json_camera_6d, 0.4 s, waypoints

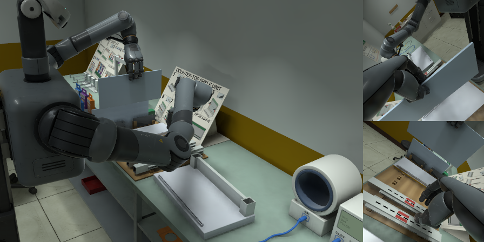R -26 41 1413, -12 92 36, -56 -37 74, 29, tips 17 23 124, 25 68 125, 6 69 125, -15 69 121. L -213 -190 1499, -5 92 40, -43 -38 82, 0, tips 17 -37 123, 24 -53 125, 6 -52 124, -13 -50 121. Base. Camera 764, 5 -91 -41
{"right": {"position": [-0.026, 0.041, 1.413], "rotation": [-0.819, 0.114, -0.562, -0.560, -0.365, 0.743], "gripper": 0.029, "thumb": [0.017, 0.023, 0.124], "index": [0.025, 0.068, 0.125], "middle": [0.006, 0.069, 0.125], "ring": [-0.015, 0.069, 0.121]}, "left": {"position": [-0.213, -0.190, 1.499], "rotation": [-0.899, 0.133, -0.416, -0.434, -0.380, 0.817], "gripper": 0.000, "thumb": [0.017, -0.037, 0.123], "index": [0.024, -0.053, 0.125], "middle": [0.006, -0.052, 0.124], "ring": [-0.013, -0.050, 0.121]}, "base": [0.000, 0.000, 0.000]}

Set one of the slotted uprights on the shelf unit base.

{"right": {"position": [-0.037, 0.052, 1.434], "rotation": [-0.819, 0.122, -0.561, -0.563, -0.360, 0.744], "gripper": 0.023, "thumb": [0.017, 0.024, 0.123], "index": [0.025, 0.068, 0.125], "middle": [0.006, 0.069, 0.125], "ring": [-0.015, 0.069, 0.121]}, "left": {"position": [-0.213, -0.190, 1.499], "rotation": [-0.902, 0.127, -0.413, -0.429, -0.381, 0.819], "gripper": 0.000, "thumb": [0.022, -0.070, 0.106], "index": [0.022, -0.033, 0.115], "middle": [0.006, -0.046, 0.121], "ring": [-0.013, -0.046, 0.119]}, "base": [0.000, 0.000, 0.000]}
